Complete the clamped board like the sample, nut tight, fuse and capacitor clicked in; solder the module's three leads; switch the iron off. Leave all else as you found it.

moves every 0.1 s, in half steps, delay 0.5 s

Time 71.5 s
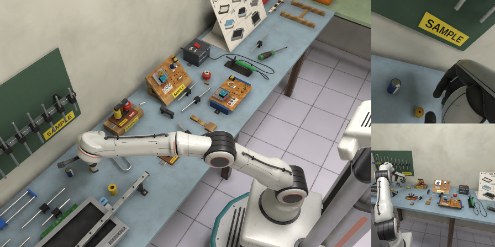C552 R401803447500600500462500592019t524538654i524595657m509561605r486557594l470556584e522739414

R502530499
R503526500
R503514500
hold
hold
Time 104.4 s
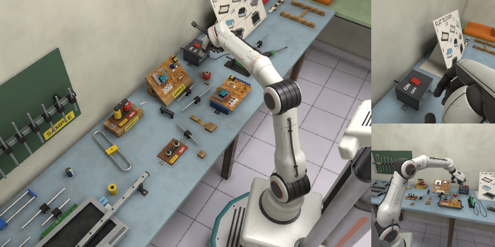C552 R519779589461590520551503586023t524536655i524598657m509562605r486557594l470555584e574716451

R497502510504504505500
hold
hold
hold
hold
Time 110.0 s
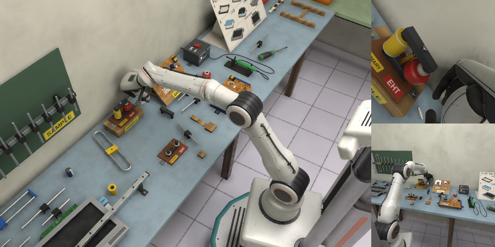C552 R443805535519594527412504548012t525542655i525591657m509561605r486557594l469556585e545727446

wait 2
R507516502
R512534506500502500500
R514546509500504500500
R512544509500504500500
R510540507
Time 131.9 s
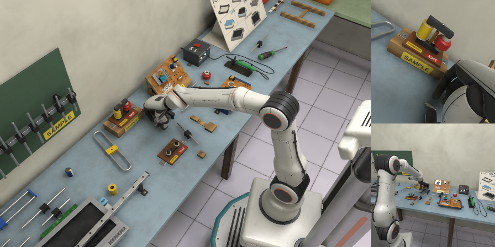C552 R463817504500600500429500571010t524545655i525590657m509562605r486558593l470555585e568710430

hold
R502502499t500502500i500497500
Rt500502500
Ri500497500
Rt500503499
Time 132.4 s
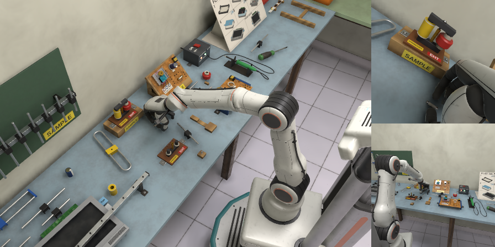C552 R463818504500600500429500571007t524547655i525590657m509562605r486558593l470555585e567711430

Rt500503500i501497501
Rt500503500
Rt500503500i500497500
Rt500503500i500497500
Rt500503500i500497500
Rt500503500
Rt500503500i500498501
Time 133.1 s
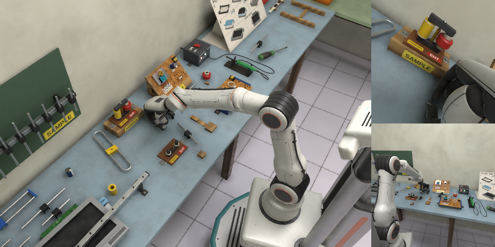C552 R463818504500600500429500571000t525553655i526585657m509562605r486558593l470555585e567711430

Rt500503500i500498501
Ri500498501
Ri501497500
Rt500501499i500500499
Rt500504498i500497498m500500498r500500498l500501498
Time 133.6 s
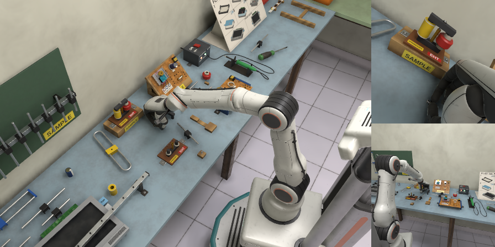C552 R463818504500600500429500571000t525557655i526582656m509562605r486558593l470555585e567711430

Rt501506496i501495497m500499495r500500496l501501496
Rt501507496i501494497r500500496
R503496500t502510494i502490495m500500495r500500496l501501496
R503490500t502512494i502488494m500500495r500500496l501501496
R500484500i502487494r500500496
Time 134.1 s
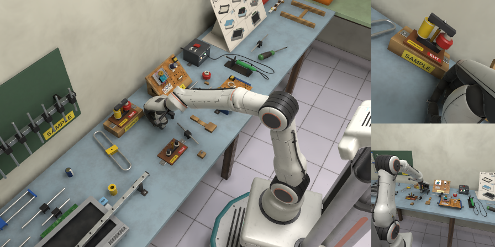C552 R463818504500600500429500571000t525559655i526580656m509562605r486558593l470555585e567711430

R500480500m500500496r499501496l500501497
R502480499m500500496r499501496l500501497
R502480499
R500484500t502512493m500501496r500501496l500501497
hold
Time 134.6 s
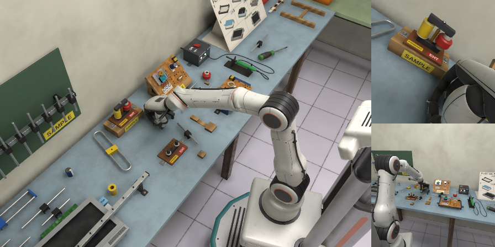C552 R463817504500600500429500571000t525560654i527580656m509561597r486558587l470557578e567711430

hold
Rm500502498r500502499l500501499
hold
R503484500
R503458500
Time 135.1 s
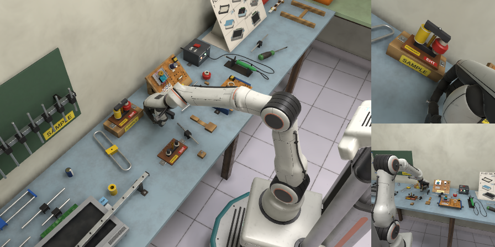C552 R463813504500600500429500571000t525560655i526579657m509562591r486559581l469558574e569710429

R515436506
R539428516498500501500
R562430526497498502500
R580440533495496504500
R592456539494496502500
R598468541494498502500
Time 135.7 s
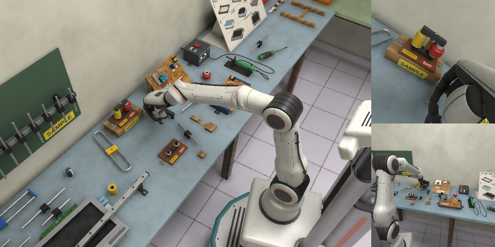C552 R464807504500600500429500571000t525560655i526579657m509564589r486561580l469560572e570710428

R600480543495498504500
R600486543495496504500
R602492543494496502500
R602496543494496502500
R600498543494496502500
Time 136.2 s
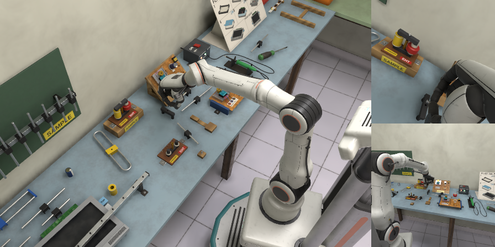C552 R483791513497600497428500569000t525560655i526579657m509564589r486561580l469560572e582706423

R602500543494496502500
R602502543494498502500
R601502544496498501500
R600502543496496501500
R601506542494496502500
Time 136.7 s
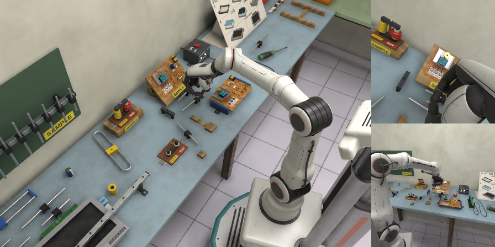C552 R510789524493599492425500566000t525560655i526579657m509564589r486561580l469560572e588706420

R601510544495496504500
R601514544494496502500
R600522543494496502500
R594528539494498502500
R576538531496498501500
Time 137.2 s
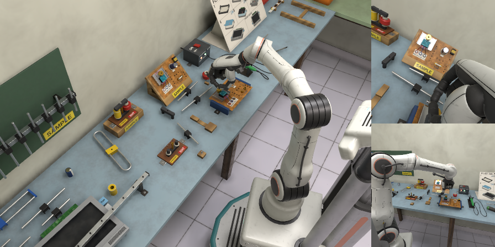C552 R538789535489599488423500564000t525560655i526579657m509564589r486561580l469560572e590706425

R546548518
R520542507
R506522501
hold
hold
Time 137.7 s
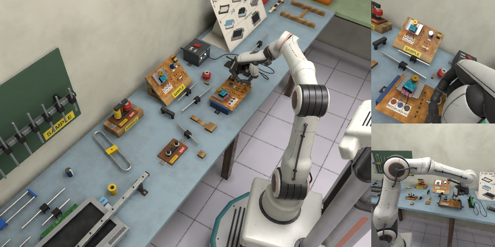C552 R564794546486597483421499562000t525560655i526579657m509564589r486561580l469560572e594710439

R499498498500500500500
hold
hold
hold
hold
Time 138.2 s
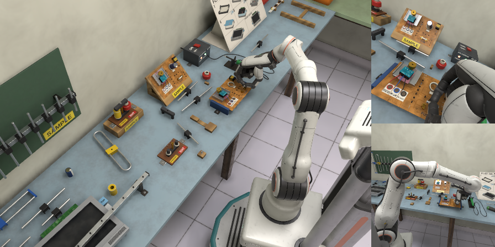C552 R569801548486597482421500561000t525560655i526579657m509564589r486561580l469560572e596712445

R498498497
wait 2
R499500498
hold
R499502498t502515491i502486492
R499514498498498501500t503516490i503485491
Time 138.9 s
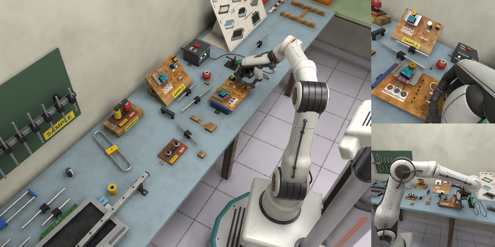C552 R568801548486597482421500561000t525560655i526579656m509564589r486561580l469560572e596712445

R499528498495496504500r499501499
R500528500495496504500i503484491
R500520500
R499514498
R499514498
R500514497
hold
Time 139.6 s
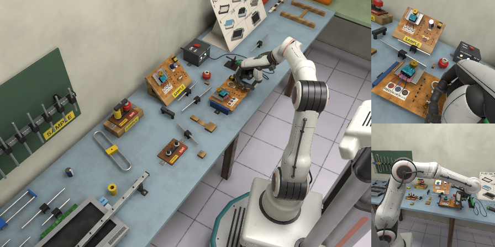C552 R568805548485597480420500560000t525560655i528579656m509564589r486561580l469560572e596713447

hold
R500504497
R500496497
R500488497
R500484497
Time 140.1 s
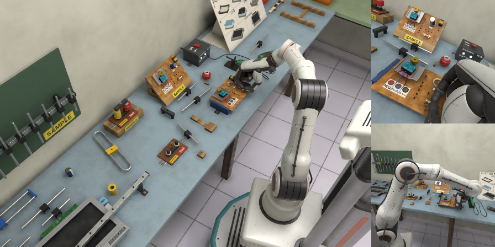C552 R568808548484597479419500559000t525559654i526579656m509564589r485561579l469560572e596713450

hold
R499494498
hold
hold
R500500500502498499500
R501502502503496498500
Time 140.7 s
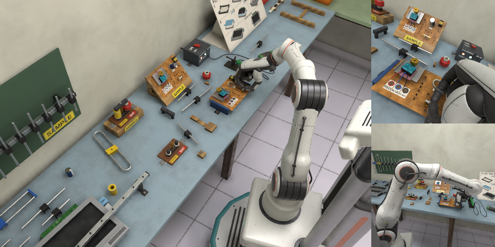C552 R568806548485597479419500559000t525559654i526579656m509564589r485561579l469560572e596713449

R501506502
R501508502
R500512500
R500512497503500500500
R500508497
hold
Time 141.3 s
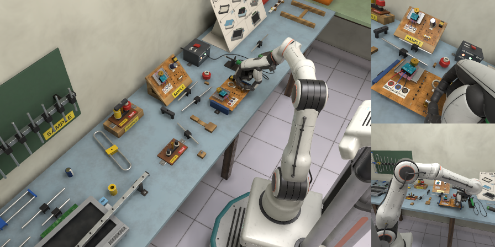C552 R568806549486597480418500558000t525559654i526579656m509564589r485561579l469560572e596713449

hold
R500506497499500498500t501509496i502492496
R500508497t500500501i500499500
Rt500499500i500501500
Rt500498500i499502500
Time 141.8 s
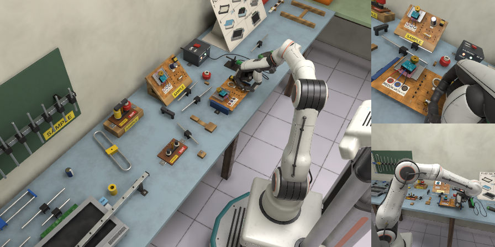C552 R568808549486597481418499558000t525559654i526579656m509564589r485561579l469560572e596713449

Rt500497500i500503500
R499504498t500496500
R499490498t499487501i499509501m500498506r500498505l501497503
R500476497t498482501i498512500m500497510l500498504
R507470492t499488500i499507500m500498512r500497510l501497508
R510478487t499496500m500500509r500499506l501499505
